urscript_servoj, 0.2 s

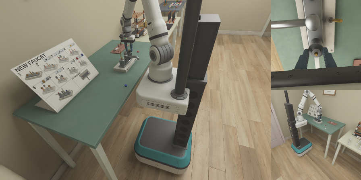R joints 40 20 123 0 37 -128, 389 -273 968, 1 -1 -100, 100 -4 1, 35. Torso joints 525. Base. Camera -87 745 1457, 31 -70 -64, -93 -35 -8
servoj([0.6927, 0.3404, 2.1400, -0.0014, 0.6533, -2.2271])
rq_move(174)
set_torso([0.525])
set_base([0.000, 0.000, 0.0000])

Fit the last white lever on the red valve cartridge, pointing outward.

servoj([0.6943, 0.3200, 2.1276, -0.0010, 0.6857, -2.2290])
set_base([0.000, 0.000, -0.0001])
